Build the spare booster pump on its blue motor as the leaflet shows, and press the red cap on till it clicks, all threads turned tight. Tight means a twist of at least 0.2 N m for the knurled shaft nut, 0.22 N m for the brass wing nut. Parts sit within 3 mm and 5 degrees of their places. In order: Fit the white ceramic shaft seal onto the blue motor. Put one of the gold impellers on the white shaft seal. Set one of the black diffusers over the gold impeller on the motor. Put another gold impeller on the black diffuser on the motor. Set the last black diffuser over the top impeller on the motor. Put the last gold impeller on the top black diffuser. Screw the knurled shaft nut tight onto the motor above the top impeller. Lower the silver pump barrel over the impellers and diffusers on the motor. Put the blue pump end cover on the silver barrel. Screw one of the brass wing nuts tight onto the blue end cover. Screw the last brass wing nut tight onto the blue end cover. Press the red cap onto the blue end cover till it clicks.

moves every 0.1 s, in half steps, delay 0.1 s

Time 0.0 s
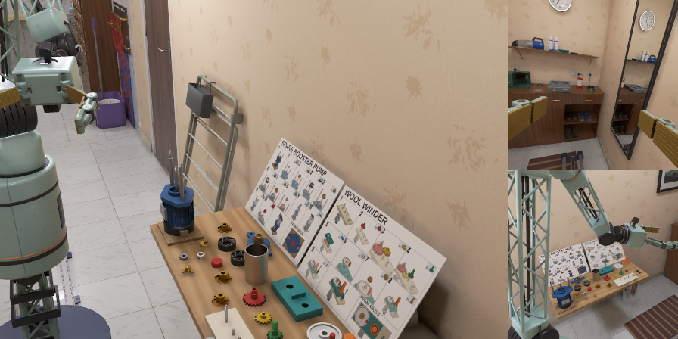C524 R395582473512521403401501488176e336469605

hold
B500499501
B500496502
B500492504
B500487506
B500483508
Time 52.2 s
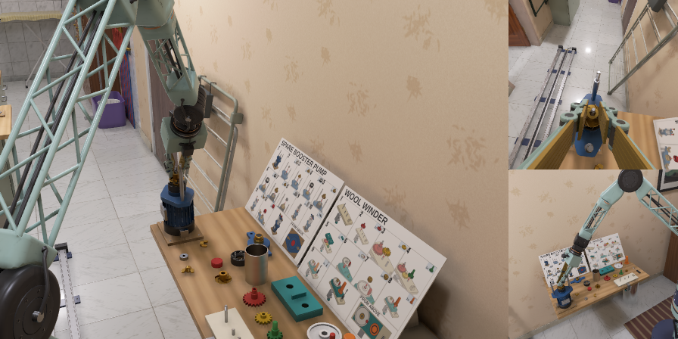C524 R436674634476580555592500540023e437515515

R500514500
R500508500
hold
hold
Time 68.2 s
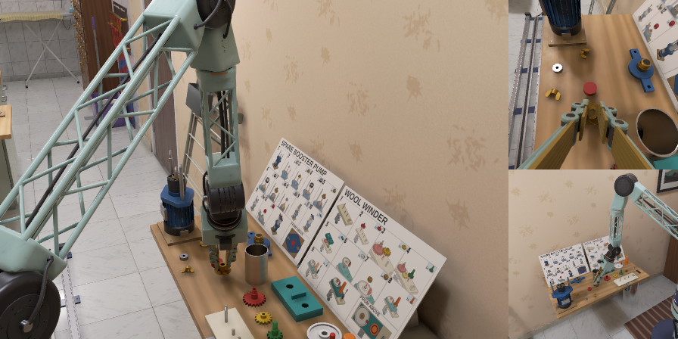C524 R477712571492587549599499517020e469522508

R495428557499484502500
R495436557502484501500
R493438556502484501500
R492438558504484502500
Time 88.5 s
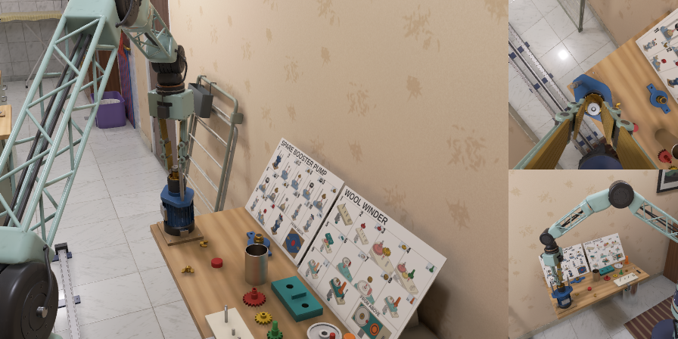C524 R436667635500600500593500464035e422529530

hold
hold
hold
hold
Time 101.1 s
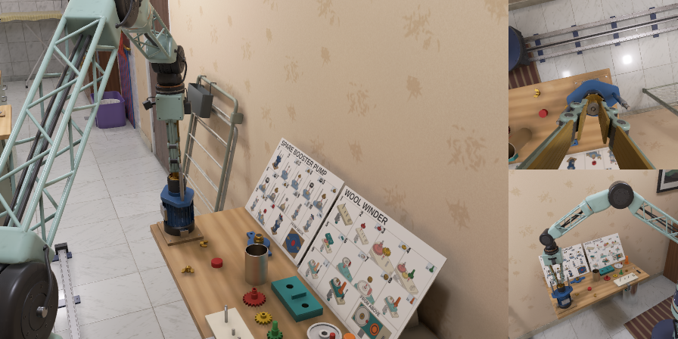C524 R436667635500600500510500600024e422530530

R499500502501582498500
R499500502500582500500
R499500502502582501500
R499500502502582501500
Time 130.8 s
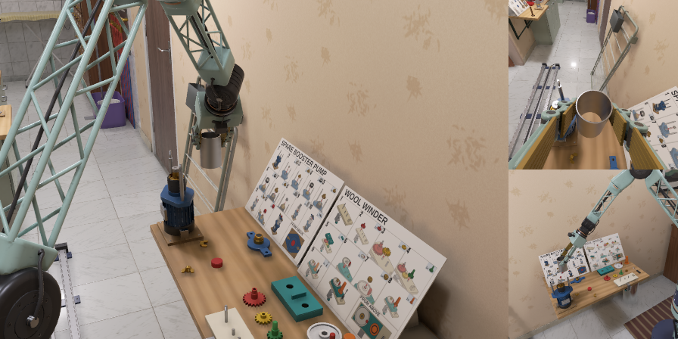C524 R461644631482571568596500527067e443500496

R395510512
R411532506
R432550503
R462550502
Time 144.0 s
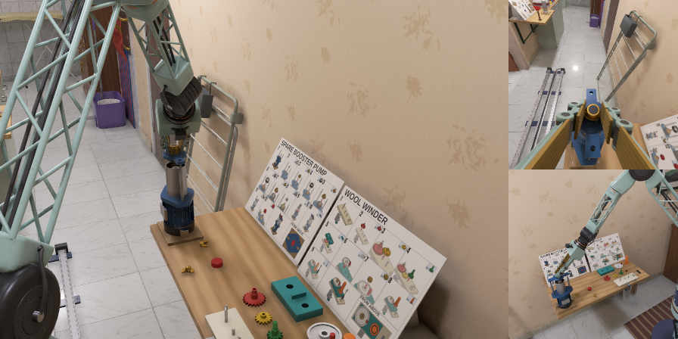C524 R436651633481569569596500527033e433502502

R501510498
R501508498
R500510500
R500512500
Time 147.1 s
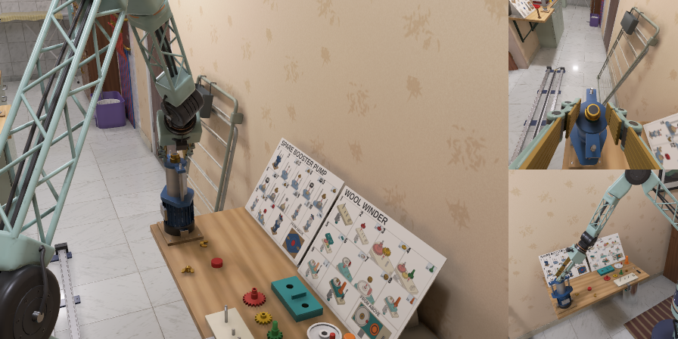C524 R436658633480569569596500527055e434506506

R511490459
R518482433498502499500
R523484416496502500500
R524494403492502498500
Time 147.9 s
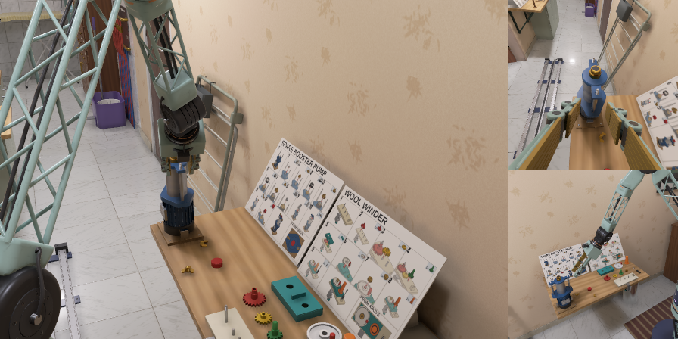C524 R445661600486575565598500521055e437494491

R515578427475512497500
R511588439473512496500
R508594446473512496500
R507598448475512497500
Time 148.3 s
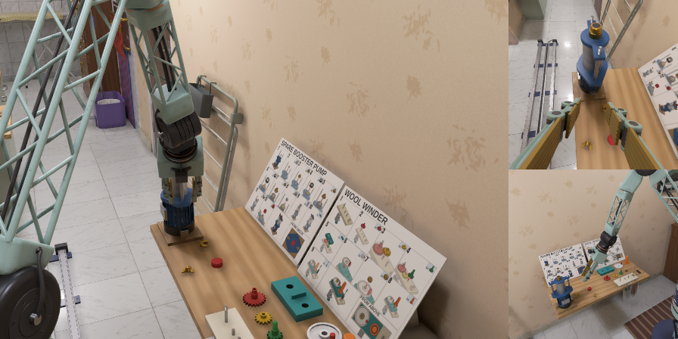C524 R448678586493585552599501513055e438499497

R508596451476514495500
R507596452476512495500
R505594456477512498500
R507588461481512498500
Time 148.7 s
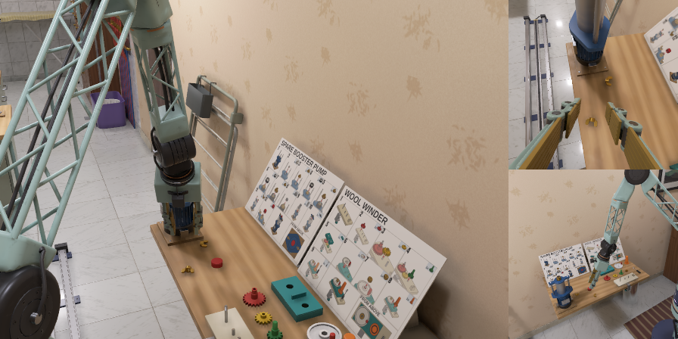C524 R450701575498593538600501503055e440509508

R504578469484508497500
R503560479487506498500
R503540490
R501520494
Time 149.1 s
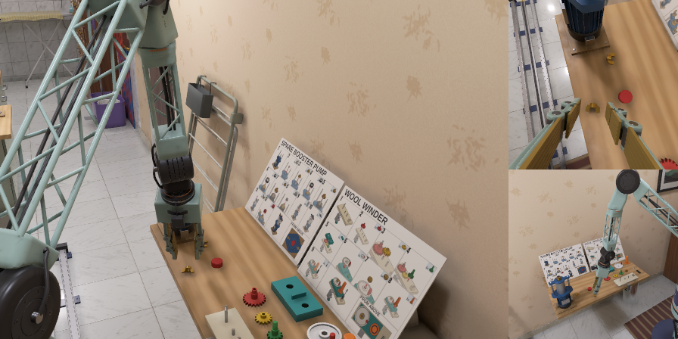C524 R450713571500595531600500499055e441518516

hold
hold
hold
R501518503498498499500
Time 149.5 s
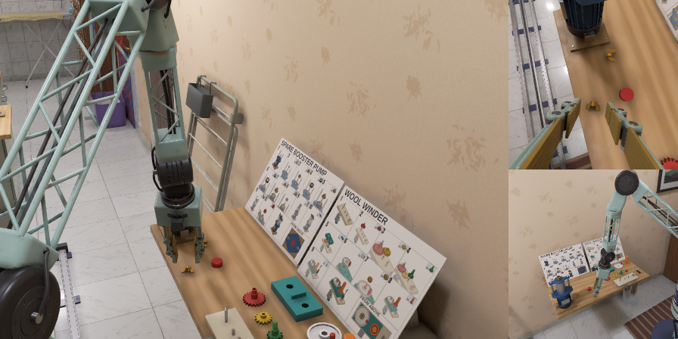C524 R450713571500595531600500499055e441518517

R502536501
R502548501500498500500
R502544501
R502532501
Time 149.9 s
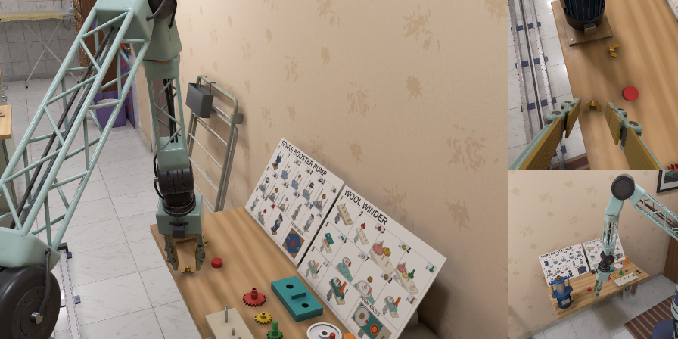C524 R451722572500595531600500500055e443526523

R500522500
hold
hold
R500500500
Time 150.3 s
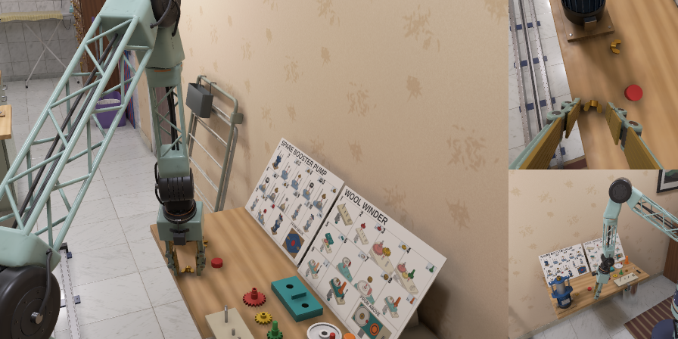C524 R451725572500595531600500500055e444528524

R500500500500500500477
hold
hold
hold
hold
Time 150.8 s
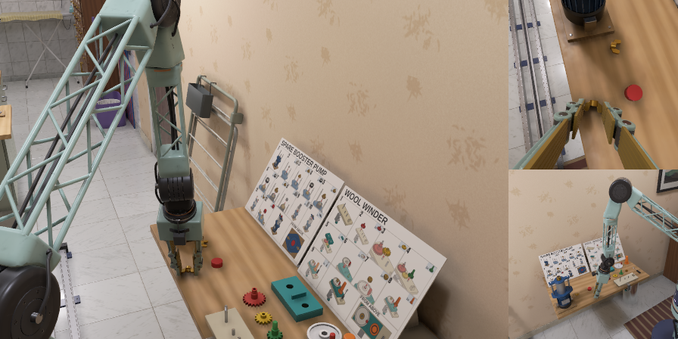C524 R451725572500595531600500500038e444528524

hold
R500500500500500500492
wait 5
R500480504501494498500
R502460510504486495500
R504444520508476493500
R505442531511466490500
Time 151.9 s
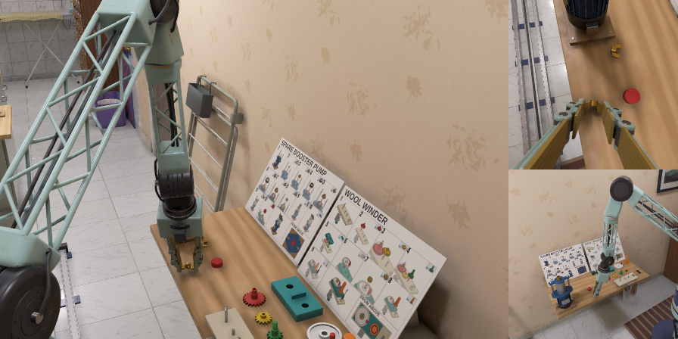C524 R451719573500594533600497507038e443523520

R508440539514454485500
R510438545518448482500
R512438550519444478500
R509440551522444477500
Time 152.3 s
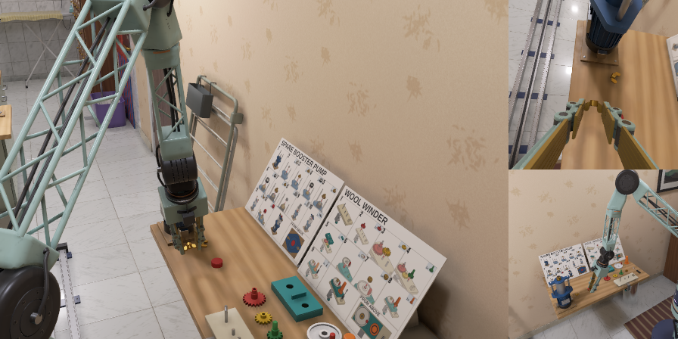C524 R453704583498590544587480545038e443515513

R509440551523444475500
R511440552523446475500
R510438549522446473500
R510438549523446471500
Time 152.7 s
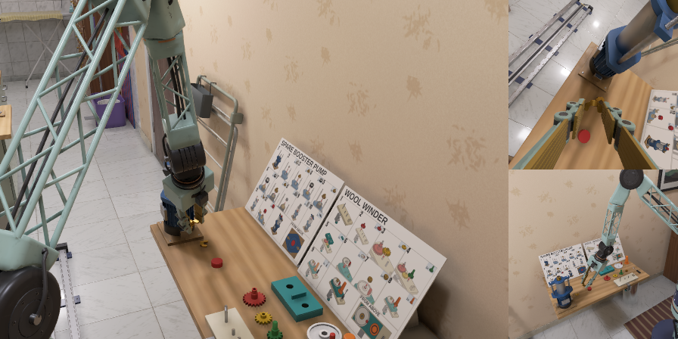C524 R455691594495583555556457571038e445511508

R510438549524448469500
R511440552524450469500
R511440552526450468500
R512438550527452466500
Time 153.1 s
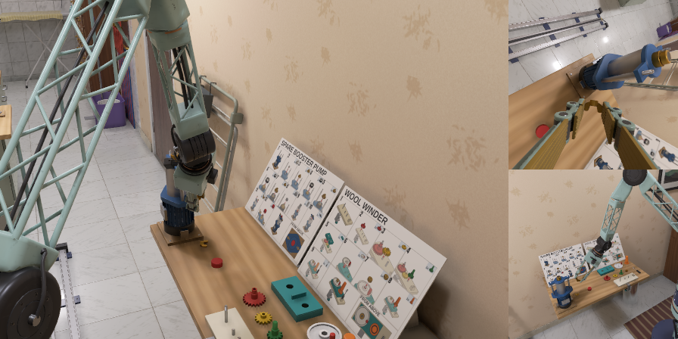C524 R457680603491576564519438577038e447507504

R512440550527452466500
R509440551526454464500
R509438551526454464500
R507438550529456463500
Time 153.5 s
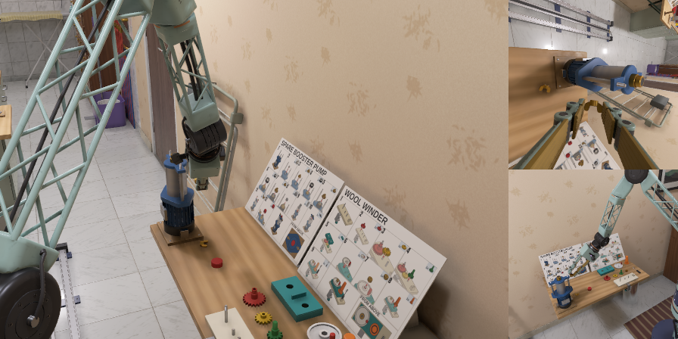C524 R459667614486567573475427563038e449506501

R507442550530458461500
R501448549530458461500
R491454547532460462500
R479462543532460460500
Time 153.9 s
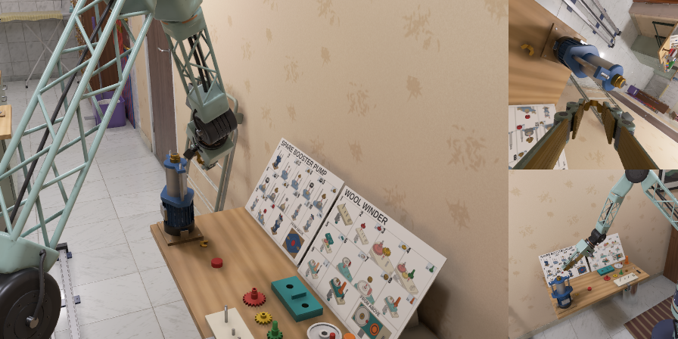C524 R459654625479558579437431534038e451506501

R464472543533462458500
R453482542533464458500
R442490539534464456500
R436496536536466457500
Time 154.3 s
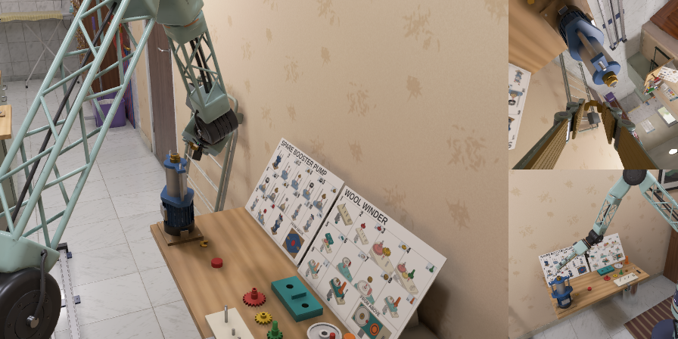C524 R451649634473547584412452498038e449510506

R433500534535468459500
R435506533534470461500
R444512529530474465500
R456520523524480474500
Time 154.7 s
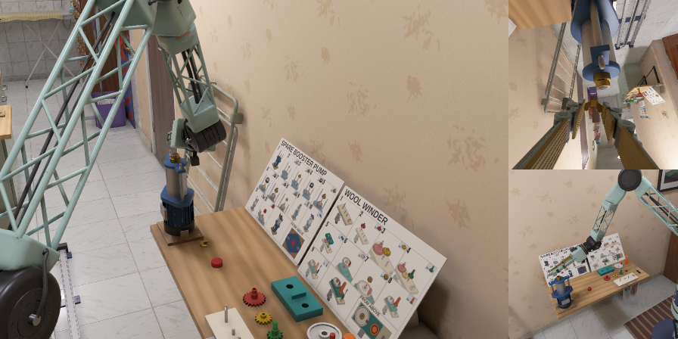C524 R437649641466536587406485469038e446517514

R472526513515488483500
R483528507509494491500
R492520503504496495500
hold
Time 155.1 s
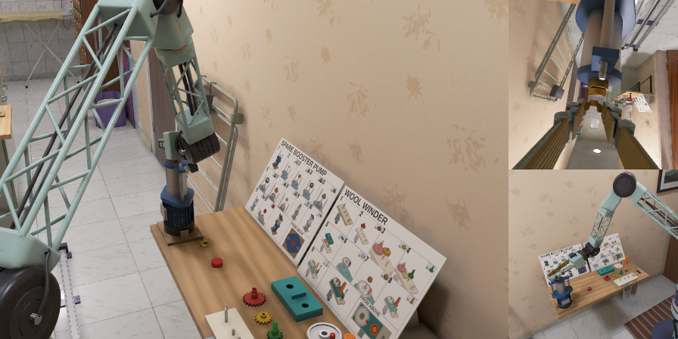C524 R432655644463531587408500461038e446523520

hold
hold
hold
R500504500
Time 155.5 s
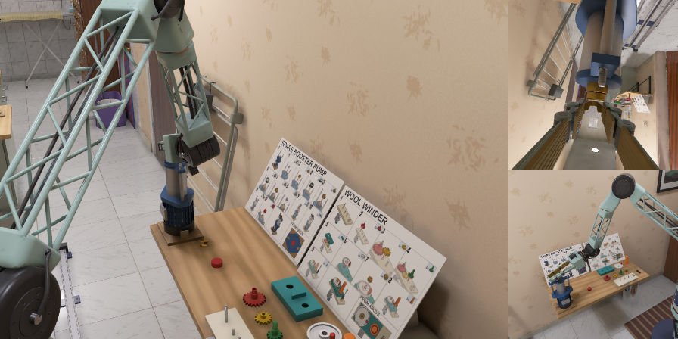C524 R432655644462531587408500460038e446523520

R499510502
R499512502
R500510500
R501510498
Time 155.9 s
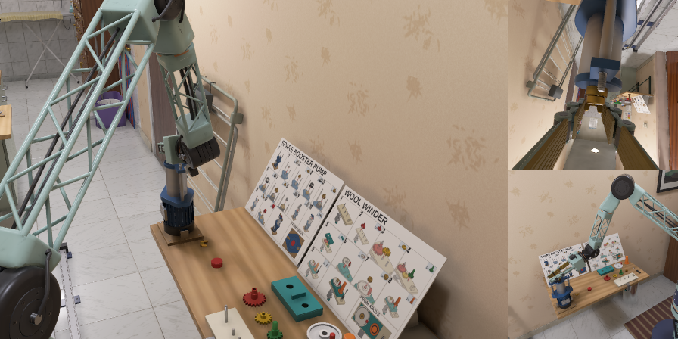C524 R432657644462531587408500460038e447525521

R500510500
R500510500
R498510499
R500508500
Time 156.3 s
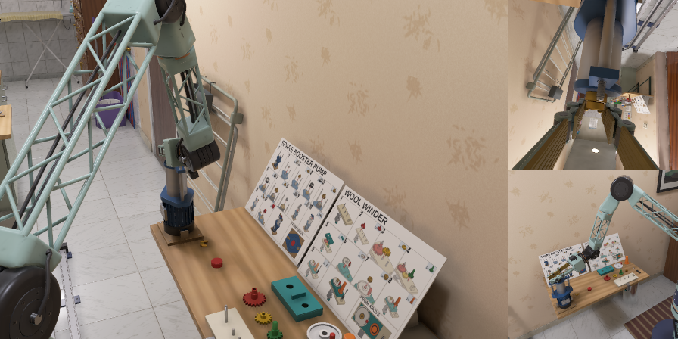C524 R432659644462531587408500460038e447526522

R500508500
R498508499
hold
R500500500
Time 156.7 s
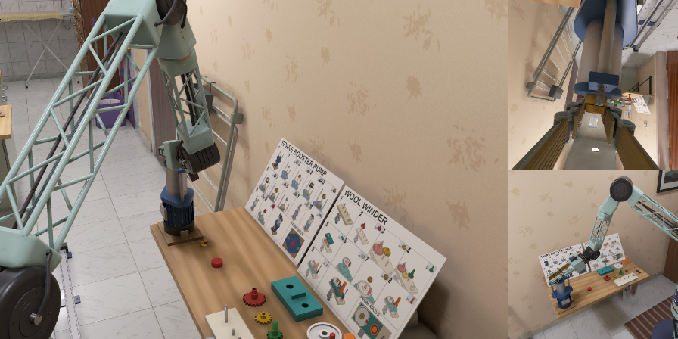C524 R432659644462530588408500460038e447527523

R500500500498500499500
hold
hold
hold
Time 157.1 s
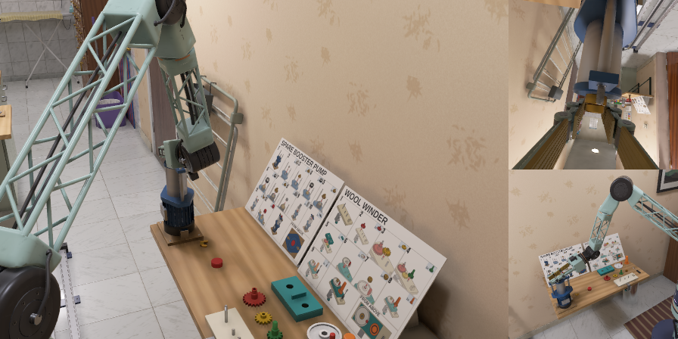C524 R432659644463531587408500461038e447527522

hold
R498500499500500500518
hold
hold
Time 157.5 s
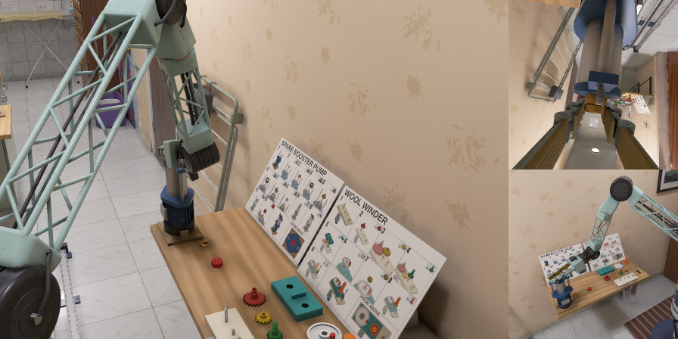C524 R432659644462531587408500460048e447527522

hold
hold
hold
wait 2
R500480500497498496500
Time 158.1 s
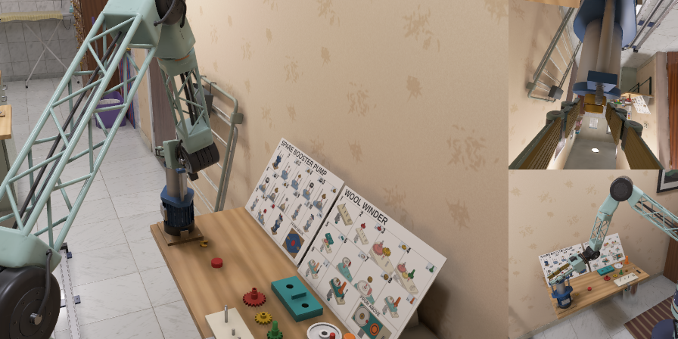C524 R432659644462531587408500460056e447527522

R499462502497498492500
R499456502493494481500
R498468504490490469489
R498476504485484457500
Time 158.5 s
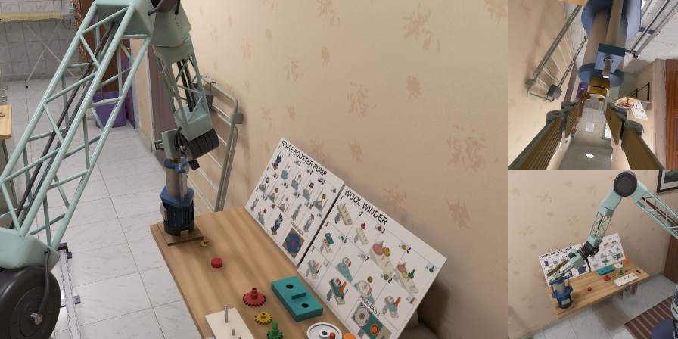C524 R431651645463541583412514454056e443518516

R496486503481480451500
R499494506480480453500
R500498504483480456500
R498498504483480461500
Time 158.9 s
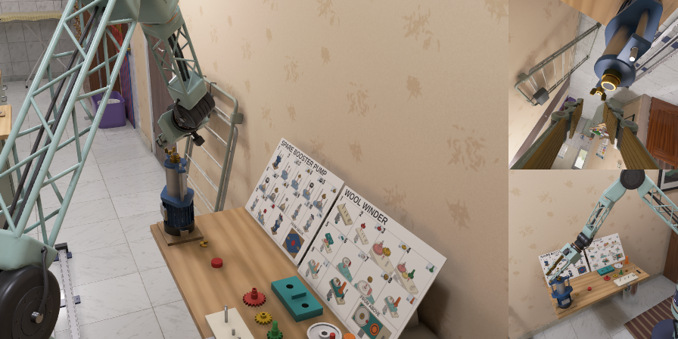C524 R431650646467560573427532440045e437510510

R499500502485482466500
R498502504487484472500
R496502503488484474500
R498500504487484476500
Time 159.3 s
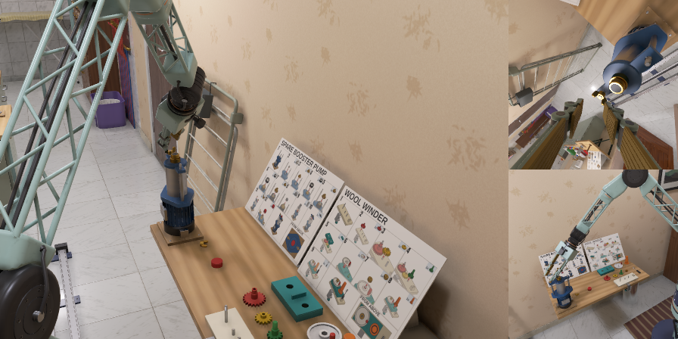C524 R431650646473574561446541427045e433508509

R499500502487482476500
R499502502486482478500
R497502501486482478500
R499502502486480478500
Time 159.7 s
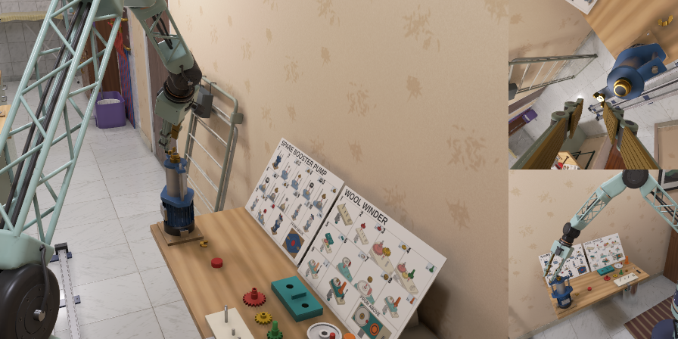C524 R430650647477582552461541418045e429509511

R498502504484476477500
R498502504483472474500
R498502504480468473500
R498502504474462470500
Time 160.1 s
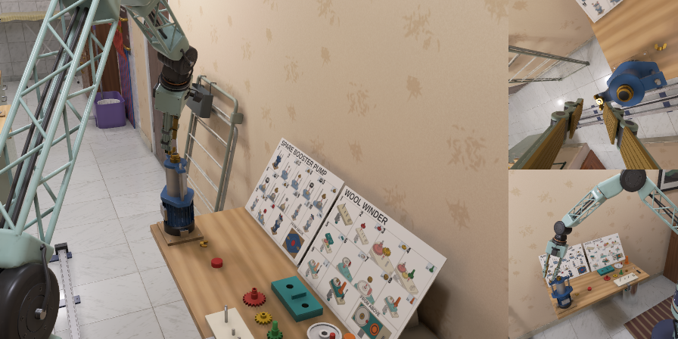C524 R430650648483591537486535407045e426513516

R497504505470456470500
R497508505467454471500
R498512504468456474500
R496520503474462481500
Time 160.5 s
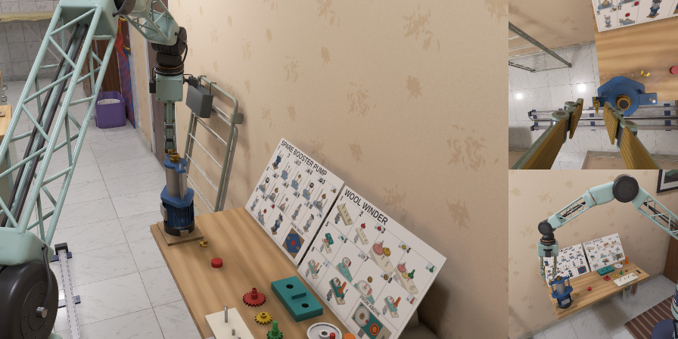C524 R430651649496599510527511404045e421526528

R497526501477470487500
R498532499484480492500
R495536502491488496500
R496524498
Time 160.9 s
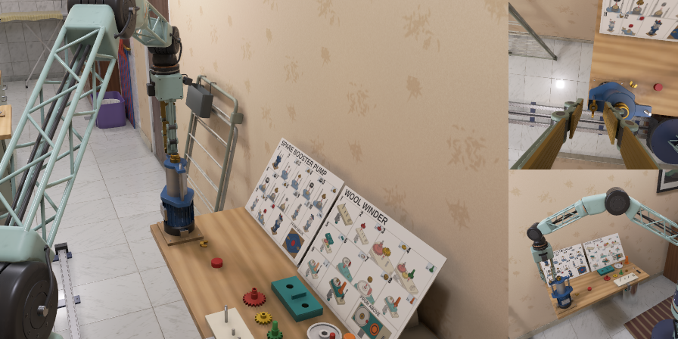C524 R430657649500600500539500408045e419538537

R498510499500498500466
R500500500
hold
hold
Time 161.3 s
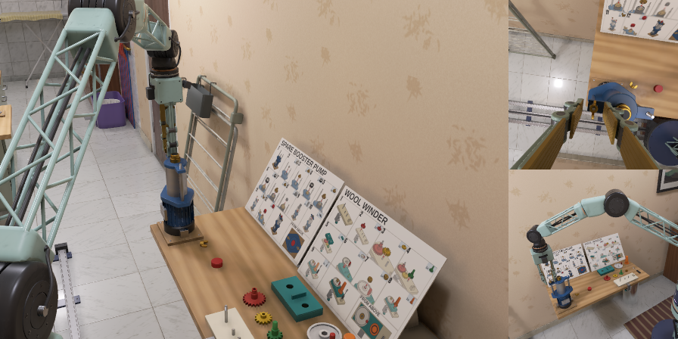C524 R430658649500600500540500408033e418538537

hold
hold
hold
hold
R499500502500534500492
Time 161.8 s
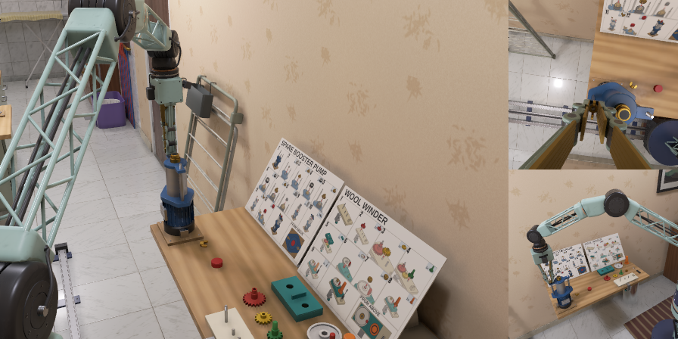C524 R430658649500600500540500408017e419538537

R499500502500570500500
R499500502500584500500
R499500502500582500500
R499500502500582500500
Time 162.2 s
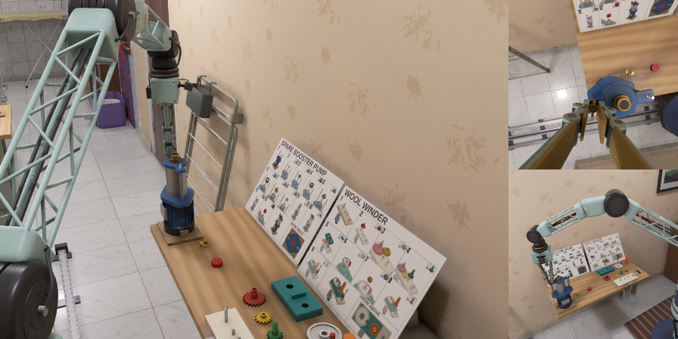C524 R430658649500600500493500400017e419539537

R499500502500584500500
R499500502500584500500
R499500502500584500500
R499500502502584501500
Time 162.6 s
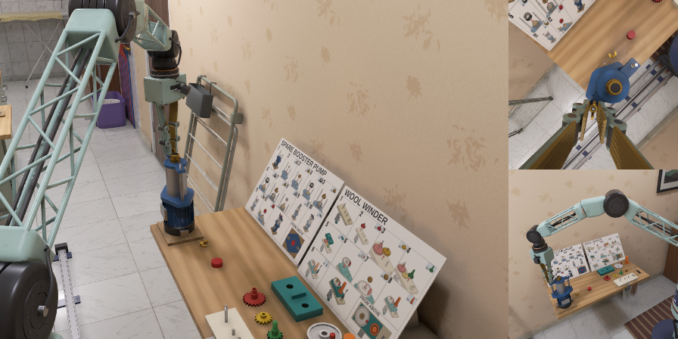C524 R430658649500600499436500423017e419539537

R499500502502582501500
R499500502500582500500
R499500502500584500500
R499500502500584500500
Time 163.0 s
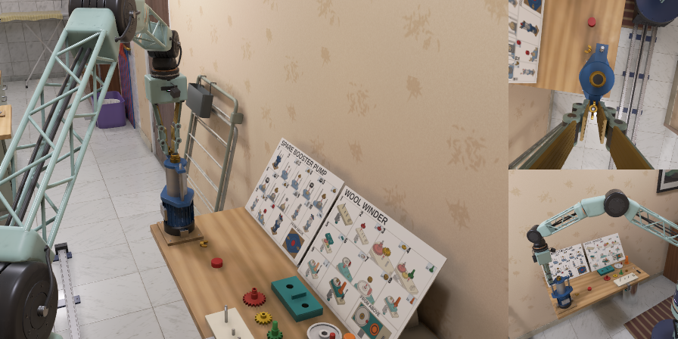C524 R430658649500600499402500482017e419539537

R499500502503582499500
R499500502500582500500
R499500502500582500500
R499500502500584500500
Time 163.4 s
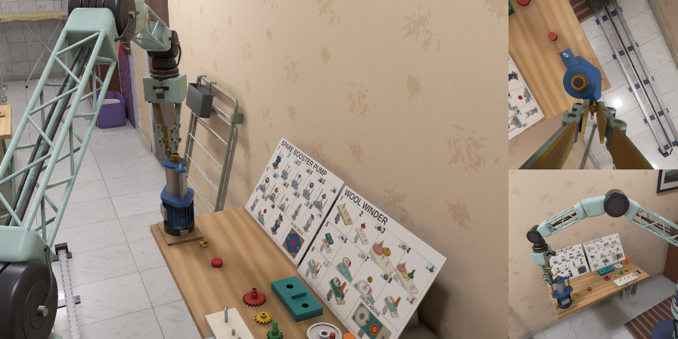C524 R430658649500600500406500535017e419539537

R499500502503584499500
R499500502502582501500
R499500502500582500500
R499500502500584500500
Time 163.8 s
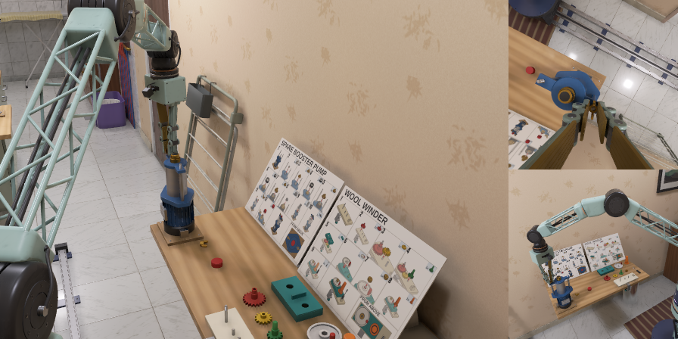C524 R430658649500600499451501587017e419539537

R499500502500584500500
R499500502502582501500
R499500502502582501500
R499500502502582501500
